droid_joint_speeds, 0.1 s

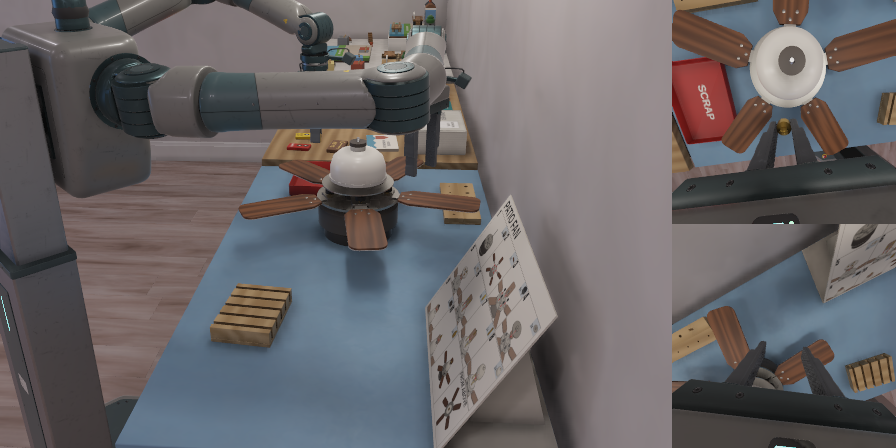R joints 96 59 -91 98 -86 94 121, 605 -402 258, 0 0 -100, -99 -15 0, 66. L joints 111 4 -113 88 -67 71 29, 589 -67 250, -1 0 -100, -72 -69 0, 25. Torso joints 714. Base. Camera -435 -1312 771, 59 68 -43, 75 -66 -1

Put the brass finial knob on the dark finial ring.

[0.00, 0.00, 0.00, 0.00, 0.00, 0.00, 0.00, 0.49, 0.12, -0.37, -0.05, -0.55, 0.31, 0.10, 1.25, 1.00, 0.000, 0.000, 0.000, 0.00]
